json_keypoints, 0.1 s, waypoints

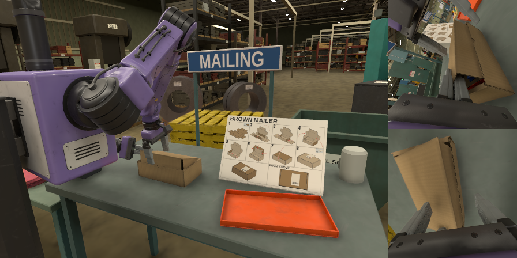R 422 -18 116, 18 2 -98, -98 -10 -18, 94. L 452 68 101, 50 -84 -22, -32 5 -95, 7. Base. Camera -247 -694 476, 78 57 -27, 58 -81 -4
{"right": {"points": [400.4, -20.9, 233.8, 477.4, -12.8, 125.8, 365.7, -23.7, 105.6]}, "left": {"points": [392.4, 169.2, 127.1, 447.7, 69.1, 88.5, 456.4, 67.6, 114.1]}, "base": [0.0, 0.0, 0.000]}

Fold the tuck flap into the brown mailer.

{"right": {"points": [396.9, -26.6, 229.7, 473.4, -19.8, 121.3, 361.5, -29.5, 101.6]}, "left": {"points": [394.4, 169.1, 133.0, 444.1, 69.6, 80.6, 461.8, 66.3, 131.6]}, "base": [0.0, 0.0, 0.001]}
